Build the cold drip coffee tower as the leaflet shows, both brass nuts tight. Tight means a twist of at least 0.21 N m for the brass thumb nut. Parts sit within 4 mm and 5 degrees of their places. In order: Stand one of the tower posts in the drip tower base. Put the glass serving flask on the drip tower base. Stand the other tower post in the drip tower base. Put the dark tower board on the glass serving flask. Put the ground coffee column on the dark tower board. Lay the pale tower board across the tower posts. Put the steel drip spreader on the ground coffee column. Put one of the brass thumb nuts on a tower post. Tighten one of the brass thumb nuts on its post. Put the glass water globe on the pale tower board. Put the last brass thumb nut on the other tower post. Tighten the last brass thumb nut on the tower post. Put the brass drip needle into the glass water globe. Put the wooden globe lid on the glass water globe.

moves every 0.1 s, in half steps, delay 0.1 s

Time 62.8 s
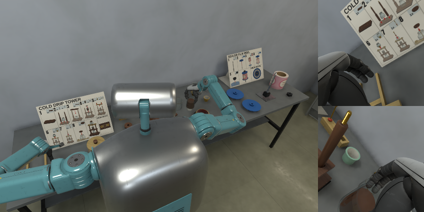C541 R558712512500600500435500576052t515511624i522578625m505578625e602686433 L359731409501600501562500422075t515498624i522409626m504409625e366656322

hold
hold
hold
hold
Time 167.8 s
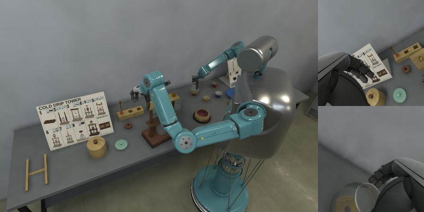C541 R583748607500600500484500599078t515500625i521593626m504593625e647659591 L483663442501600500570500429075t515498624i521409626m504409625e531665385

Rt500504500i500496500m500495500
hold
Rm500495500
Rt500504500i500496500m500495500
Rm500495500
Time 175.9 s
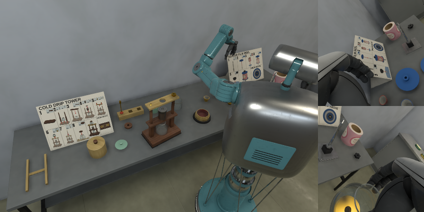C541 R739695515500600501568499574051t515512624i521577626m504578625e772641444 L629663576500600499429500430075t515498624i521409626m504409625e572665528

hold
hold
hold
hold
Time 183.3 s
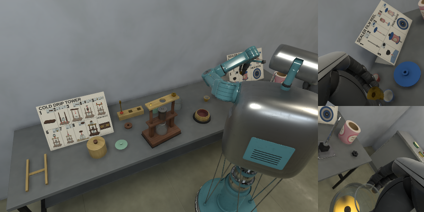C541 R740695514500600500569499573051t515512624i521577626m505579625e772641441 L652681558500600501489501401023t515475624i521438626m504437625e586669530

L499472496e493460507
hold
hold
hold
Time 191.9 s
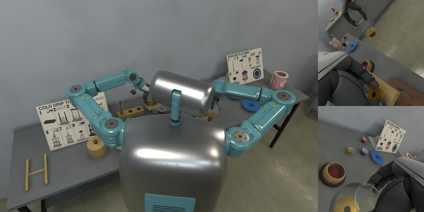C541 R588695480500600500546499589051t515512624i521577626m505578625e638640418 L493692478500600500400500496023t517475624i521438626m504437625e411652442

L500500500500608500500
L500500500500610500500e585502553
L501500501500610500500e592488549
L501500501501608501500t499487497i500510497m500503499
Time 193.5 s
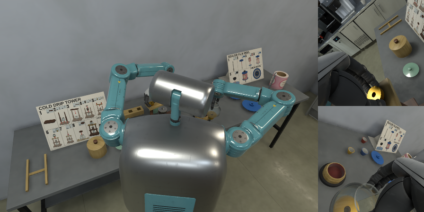C541 R587695480500600500546500589051t515512624i521577626m505578625e638641418 L493692478500600500573500568023t516475624i522438626m504437625e457632456

Lt499490498i500507498m500502499
Lt500497499i500503499m500501499
Lt500501500i500499500m500499500
L500500500501496499500t500501500m500499500
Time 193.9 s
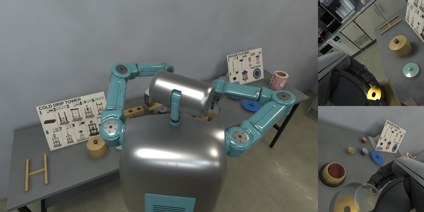C541 R588695480500600500546500589051t515512624i521577626m505578625e638640418 L493692478500600500573500568024t515476624i522438626m504436625e457632456

L501502499501488499500t500502500i500498500m500498500
L501504499500472500500t500502500i500498500m500498500
L501504501500440500500t500505500i499493499m500494500
L500502500499410499500t500504500i499489499m500493500e473512502
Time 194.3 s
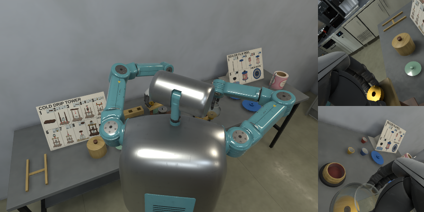C541 R588695480500600500546500589051t515512624i521577626m505578625e638640418 L493693478500600500562500579029t515478624i522434626m504434625e455633456

L500502500499396499500t500501500i499490499
L497500500500392500500t500499500i500496500
L499500499500390500500t500498500i500501500e425498485
L500500500499390499500i500503500
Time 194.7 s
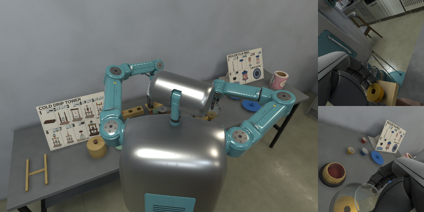C541 R588695480500600500546500589051t515512624i521577626m505578625e638640418 L493693478500600500502500600040t515480624i521424625m504427625e447635456

L500498500500390497500e404506472
L499500499500392497500
L499500499499392499500
L499498499500392500500
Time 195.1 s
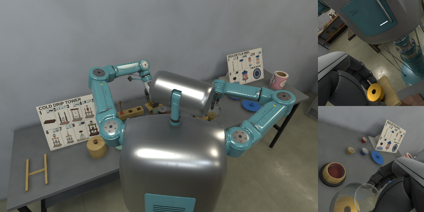C541 R588695480500600500546500589051t515512624i521577626m505578625e638640418 L493693478500600500424500565037t515479624i521427625m504427625e424635448

L500498500501390499500
L500498500501392499500
L500500497500404497500e469446452
L500498497500416497500
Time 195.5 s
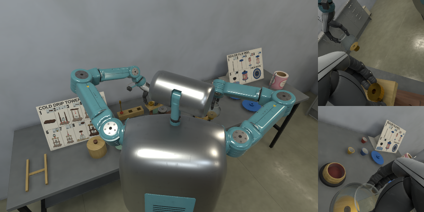C541 R588695480500600500546500589051t515512624i521577626m505578625e638640418 L493693478499600500400499492037t515479624i521427625m504427625e413627437

L501498499501424499500e525408466
L501500499500436500500
L500500497500446500500e549420478
L499500499500452500500e532454487
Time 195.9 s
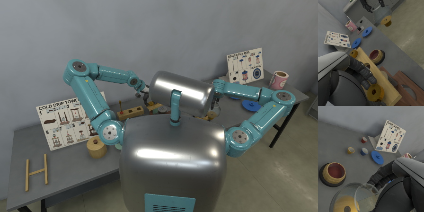C541 R588695480500600500546500589051t515512624i521577626m505578625e638641418 L493693478500600500414500449037t515479624i521427625m504427625e417613432

L500500500499452499500e513486499
L500500500497438500500e493520513
L501500501500422500500e490542530
L500498503503408500500e505552544
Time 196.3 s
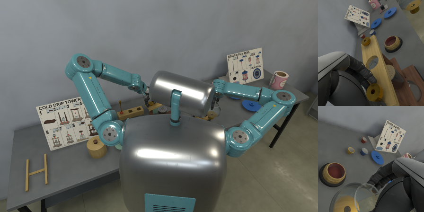C541 R588695480500600500546500589051t515512624i521577626m505578625e638640418 L493693477500600499439499421037t515479624i521427625m504427625e421609432

L500498503501398499500e541530549
L501500501501392499500
L503498500500390500500
L501500499499390501500e606482532
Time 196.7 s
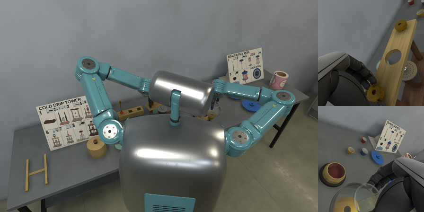C541 R587695480500600500546500589051t515512624i521577626m505578625e638640418 L493693478501600500505500400037t515479624i521427625m504427625e428615441

L500500497499390501500
L500502500499390501500
L501502499500390500500e579512522
L501502499500406500500
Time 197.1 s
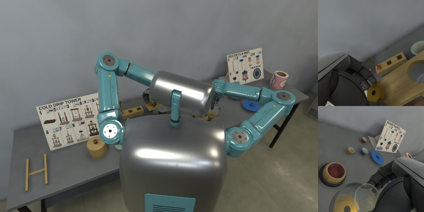C541 R588695480500600500546500589051t515512624i521577626m505578625e638641418 L493693478501600500574500433037t515479624i521427625m504427625e447614447

L501500499499448501500
hold
L499500499500498500500
hold
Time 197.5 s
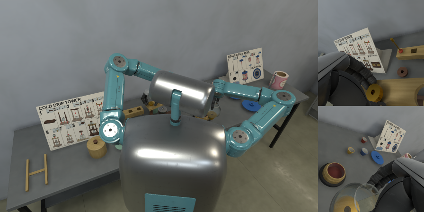C541 R588695480500600500546500589051t515512624i521577626m505578625e638640418 L493693478500600500596500470037t515479624i521427625m504427625e455616449

hold
L500498500500502500500t500498500i500502500m500502500
Lt500495500i500505500m500505500
L500500500i500505500
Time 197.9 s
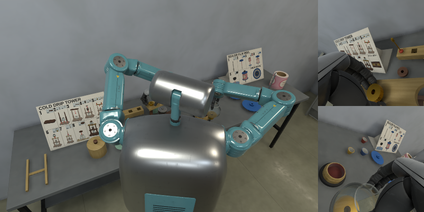C541 R588695480500600500546500589051t515512624i521577626m505578625e638640418 L493693478500600500596500471036t515478624i521428625m504428625e455616449

L500500500500502500500t500495500i500505500m500505500
Lt500496500i500505500m500505500
L500500500t500501500i500501500m500505500
L500500500500502500500m500505500
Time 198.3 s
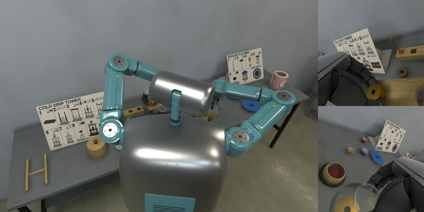C541 R588695480500600500546500589051t515512624i521577626m505578625e638640418 L493693478500600500595500469025t515474625i521433626m504435626e455616449

L500500500500504500500t500495499i500504499m501501499
L500500500500514500500t501487497i500508498m501501499
L500500500500530500500
L500500500500562500500t500488497i500508498m500503499e465486487
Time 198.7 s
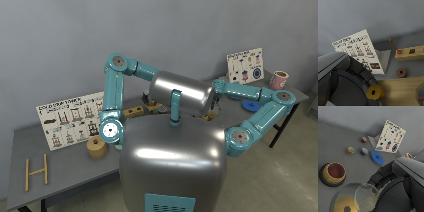C541 R588695480500600500546500589051t515512624i521577626m505578625e638640418 L493693478500600500593500463024t516473624i521434625m504435625e453615449

L500500500500592500500t500488497i499509498m500504498
L500500500500606500500t500487496e421488478
L500500500499608499500t501485496i499510497m500505498
L500500500499608499500t501483495i499511496e398508469
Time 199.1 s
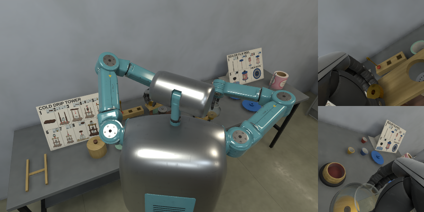C541 R588695480500600500546500589051t515512624i521577626m505578625e638641418 L493693478500600500559500419023t515472624i521434626m504436625e444613446

L499500499500608500500i500512496
L499500499501608499500
L500500500500606497500e408532460
L499500501499596499500
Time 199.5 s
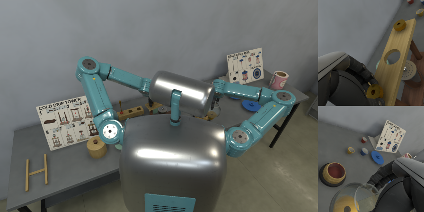C541 R588695480500600500546500589051t515512624i521577626m505578625e638641418 L493693478500600500476500403022t515472624i522435625m504436625e418619437

L499500501500584500500
L500500500500578500500
L500498503500574500500e472548500
L500498503500574500500e470574510
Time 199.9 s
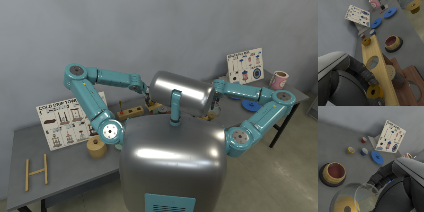C541 R588695480500600500546500589051t515512624i521577626m505578625e638640418 L493693478500600499429499429022t515472624i522435625m504436625e412622434

L499500501500576500500e482584518
Re501500501 L500500500500584500500e500588528
L500500500500592500500
L500500500500600500500
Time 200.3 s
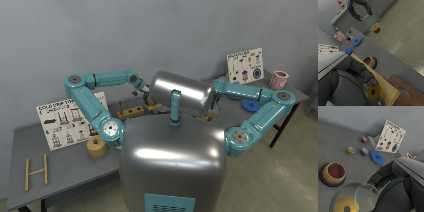C541 R588695480500600500546500589051t515512624i521577626m505578625e638641418 L493693478500600499401499485022t515472624i522435625m504436625e410642440

L500498500500606500500
L501500499500610500500
L501500499500612500500
L501498499501612501500e598498549
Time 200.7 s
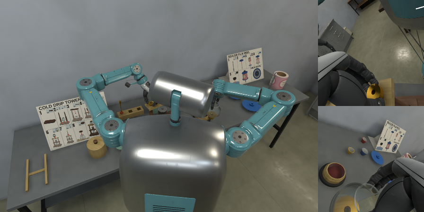C541 R588695480500600500546499589051t515512624i521577626m505578625e638641418 L493693478501600500418501557022t515472624i522435625m504436625e424648450

L501498499501610501500e596486539
L501498499503610503500
L501500499501610504500t502483496e592482524
L503498500501612504500e589452512
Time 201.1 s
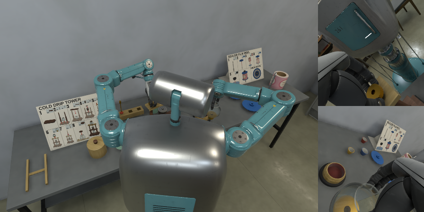C541 R588695480500600500546500589051t515512624i521577626m505578625e638640418 L493693478502600500482500598022t515472624i522435625m504436625e443646457

L501498501503612503500e578430501
L500498500503610503500e559440497
L497498500503604503500e540458494
L497498500501570504500
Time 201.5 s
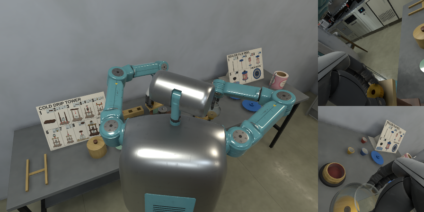C541 R588695480500600500546500589051t515512624i521577626m505578625e638640418 L493693478501600500557500582022t516472625i522435625m504436625e455635457

L499498501501530504500
hold
hold
hold
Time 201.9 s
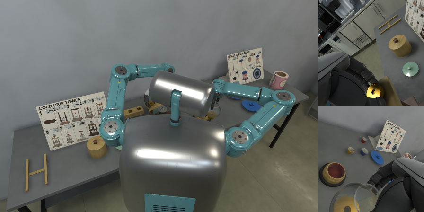C541 R588695480500600500546500589051t515512624i521577626m505578625e638640418 L493693478500600500573500568022t516472625i522435625m504436625e456634456

Lt501491497i499507498m500503499
Lt500499500i500501500m500501500
Lt500501500i500499500m500499500
L500498500500496500500t500501500i500499500m500498500
L497498500501486499500t500501500i500498500m500498500
L497498500501472499500t500502500i500498500m500497500
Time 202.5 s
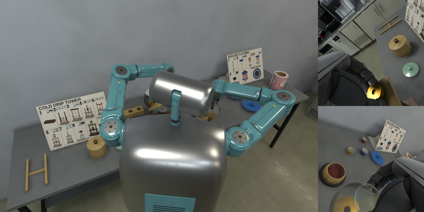C541 R588695480500600500546500589051t515512624i521577626m505578625e638640418 L493693478500600500572500570026t516474625i522432626m504434625e456634456

L497500500500442500500t500505500i500495500m500494500
L500500500499410499500i499496500e473510502
L500500500499394499500t499503500
L499500499500392500500e439502493
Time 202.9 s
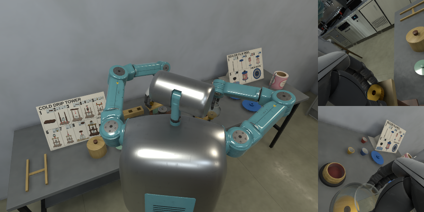C541 R588695480500600500546500589051t515512624i521577626m505578625e638640418 L493693478500600501531499595036t516479625i522428626m504428625e450636456

L497502500500392500500
Re501500501 L499500501501390499500e415492478
L500500500500390497500
L499498499500390497500
